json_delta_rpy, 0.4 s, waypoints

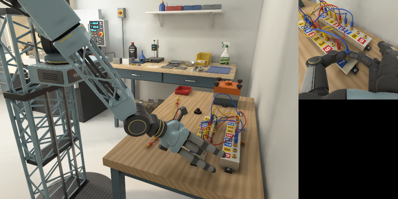R 736 -101 935, 71 50 -50, 58 -81 1, 5, tips 0 -17 158, 30 95 176, 0 11 162, -30 95 176. Base. Camera 775 -762 1350, -32 88 -35, 94 34 0

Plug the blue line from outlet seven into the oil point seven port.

{"arm": {"position": {"x": 0.1, "y": -0.1, "z": -9.5}, "grip": 0.00, "thumb": {"thumb_x": 0.0, "thumb_y": 9.1, "thumb_z": -5.8}, "index": {"index_x": 0.0, "index_y": -0.6, "index_z": 0.0}, "middle": {"middle_x": 0.0, "middle_y": -15.1, "middle_z": -9.1}, "ring": {"ring_x": 0.0, "ring_y": -0.4, "ring_z": 0.0}}}
